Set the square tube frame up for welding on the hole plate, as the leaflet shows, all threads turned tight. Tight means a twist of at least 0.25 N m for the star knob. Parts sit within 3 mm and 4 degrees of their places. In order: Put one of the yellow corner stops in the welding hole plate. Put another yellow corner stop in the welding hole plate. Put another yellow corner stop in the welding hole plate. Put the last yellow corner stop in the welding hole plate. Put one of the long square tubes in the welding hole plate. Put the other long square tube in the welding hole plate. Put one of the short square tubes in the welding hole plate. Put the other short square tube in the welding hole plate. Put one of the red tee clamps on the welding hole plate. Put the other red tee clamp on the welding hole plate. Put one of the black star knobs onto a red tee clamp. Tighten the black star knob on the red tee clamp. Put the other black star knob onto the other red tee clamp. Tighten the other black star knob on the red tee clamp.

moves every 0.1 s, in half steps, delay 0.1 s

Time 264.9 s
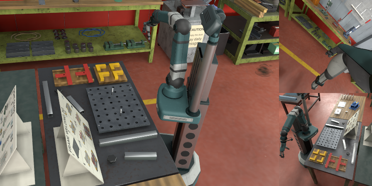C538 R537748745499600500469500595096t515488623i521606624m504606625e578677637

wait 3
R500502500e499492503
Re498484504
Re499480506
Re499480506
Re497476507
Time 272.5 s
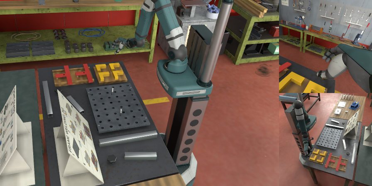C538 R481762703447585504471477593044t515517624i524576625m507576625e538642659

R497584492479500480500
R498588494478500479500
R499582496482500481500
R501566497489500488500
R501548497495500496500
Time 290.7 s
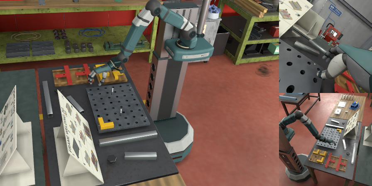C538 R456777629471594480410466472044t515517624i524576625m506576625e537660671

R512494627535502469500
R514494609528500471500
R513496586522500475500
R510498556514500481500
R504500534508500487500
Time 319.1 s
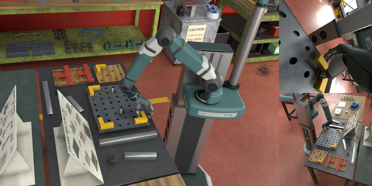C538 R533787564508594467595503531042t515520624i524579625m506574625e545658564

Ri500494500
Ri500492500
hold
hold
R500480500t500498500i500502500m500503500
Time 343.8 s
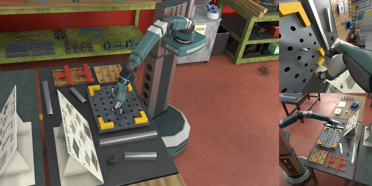C538 R486766557442582504513514402050t515514624i524580625m507580625e554682649

R501524466477510501500
R500526483488504501500
R503518493
hold
hold
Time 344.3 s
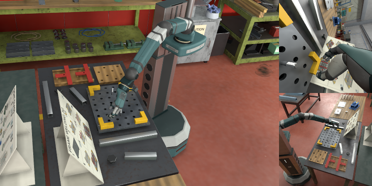C538 R485771551442582496507499400050t515514624i524580625m507580625e554687647

R500500500
hold
B504500503
B517500512
B532501524
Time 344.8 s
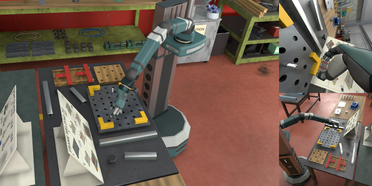C538 R488771548442582495508499400050t515514624i524580625m507580625e557687645

B542501533
R505500497 B542501533
B533501525
B517500514
R495498503
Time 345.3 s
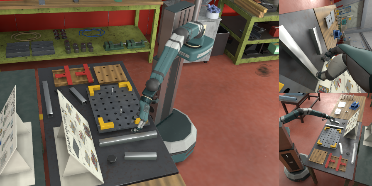C538 R520771526443581490517500402050t515514624i524580625m507580625e578687630

hold
hold
hold
hold
hold
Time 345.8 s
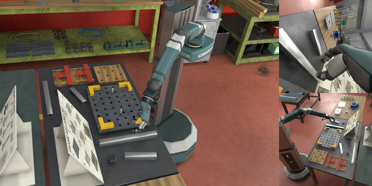C538 R519771527443581490517499401050t515514624i524580625m507580625e577687630

R494520499
R489542498
R482568498501500502500
R478580496
R486576497
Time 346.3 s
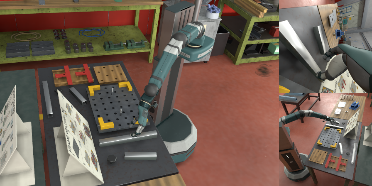C538 R515784526442581491516500401050t515514624i524580625m507580625e575699629

R496558498498500501500
R499538498
R500526500
R500514500
R502504499
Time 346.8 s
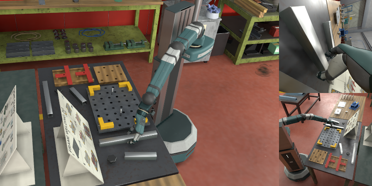C538 R514794526442581490516500401050t515514624i524580625m507580625e574709628

hold
hold
Rt500505500i500495500m500496500
hold
Ri500495500m500496500
Rt500504500i500495500m500496500
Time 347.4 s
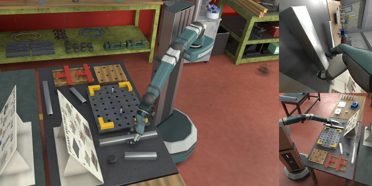C538 R514794526442581490516500401043t515518624i524576626m507577625e574709628

Ri500495500m500496500
Rt500503500i500495500m500496500
Rt500503500i500494500m500496500
Rt500504500i500495500m500496500
Ri500494500m500496500
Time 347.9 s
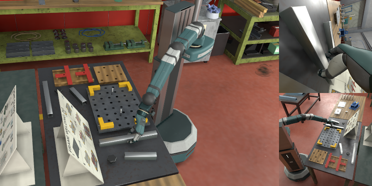C538 R514794526442581490516500401032t516522624i524568626m507571625e575709628

Rt500504500i500494500m500496500
Rt500499500i500499499m500496500
Rt500509498i499495498m499497499
Rt501520495i499490497m499492497
Rt502522494i499489497
Rt502519495i499490497
Rt502519495i498489497m500491497
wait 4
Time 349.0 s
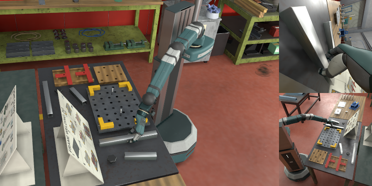C538 R514794526442581490516500401025t515526624i523565625m507567625e575709628

R497500502
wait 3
R498482501
R497460502
R497428499t502521494i499488497
R501410502t501524492i499486496m499490496
R501412512t501526491i498485495m499489495
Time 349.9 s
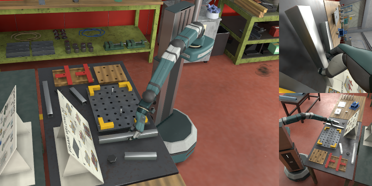C538 R514785526442581490516500401025t517526624i524565626m507567625e575698629

R495428525500502500500t501528490i497484495m499488495
R491450543500504500500
R489466561500506500500t500527490
R488480581498508501500
R486486597498508501500
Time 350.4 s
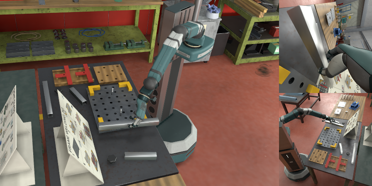C538 R512771536441580492513499401024t517527624i523566626m506567625e574678635

R488490610501510502500
R490490616500510500500
R492490619498512501500
R495490620499512503500
R499490619501512502500
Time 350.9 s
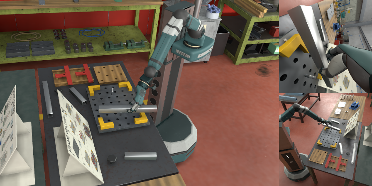C538 R511769565439579496504498400024t517527624i523566626m506567625e574660647

R504492619501512502500
R508492618499512503500
R512490616499512503500t499526490
R513490600501510502500
R512494581501508502500
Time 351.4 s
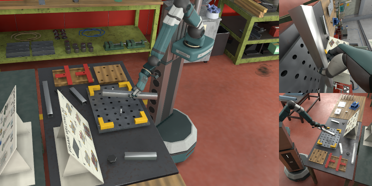C538 R514767595438578501494496400024t516527624i523565626m506567625e575648659

R507496556500506500500
R503496532
R499496516
hold
R499498503500500500500
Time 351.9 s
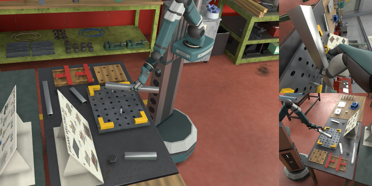C538 R515766605438578503491497400024t516527624i523565626m506567625e576646662

hold
R499498503
B503500497
R498496501 B509500492
B516500485
B522500480
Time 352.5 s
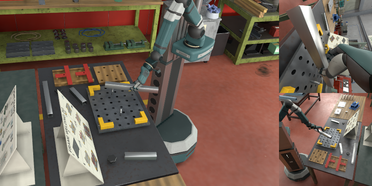C538 R515766606438578504489497401024t516527624i523565626m506567625e577646661

R501496502500500500500 B529499474
B535499467
B541499462
R502498499t499526491 B546499457
B551498450
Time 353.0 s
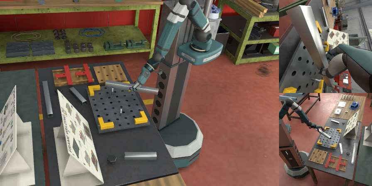C538 R515766605439578512477497403024t516527624i523565626m506567625e584646651

B555497444
B560497440
B564496437
R500498500 B568496433
R499498503 B570496431
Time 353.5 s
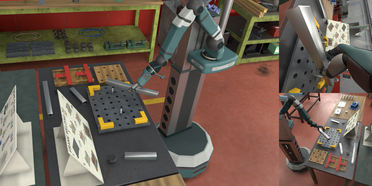C538 R515766604443578525456497410024t514526624i523565626m506567625e593646634

B572495429
R501496502500500500500 B573495426
B575495426
B576495426
B575494425
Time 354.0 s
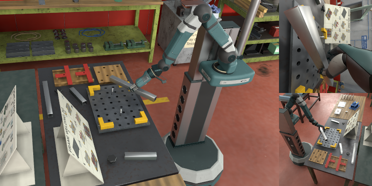C538 R515766603451578539434497425024t514526624i523565626m506567625e598646610

B574494426
B573495429
B571495432
B569495433
B566495435
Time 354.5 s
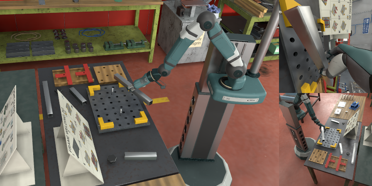C538 R515766602464578551416497445024t514526624i523565626m506567625e597646587

B562496440
B558496444
B554497449
R500496500t502526491 B549497454
B543498460
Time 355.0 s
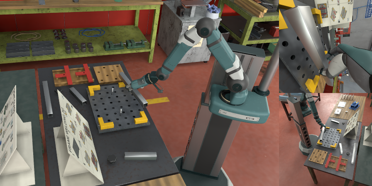C538 R514766601476578558406497465024t514526624i523565626m506567625e591646570

B538498465
B532498472
R500498500 B525499478
B519499486
R502498499 B513499491
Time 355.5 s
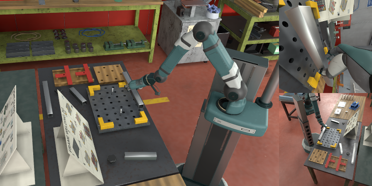C538 R514767600483578560403497476024t515526624i523565626m506567625e587646561

R502496499 B506499495
hold
hold
hold
hold
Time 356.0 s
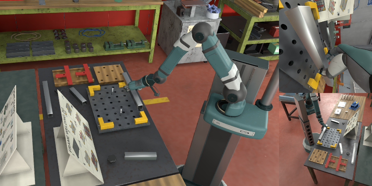C538 R513766599483578560403497477024t515526624i523565626m506567625e586646560

hold
hold
hold
hold
R503510493499500503500 B500500500
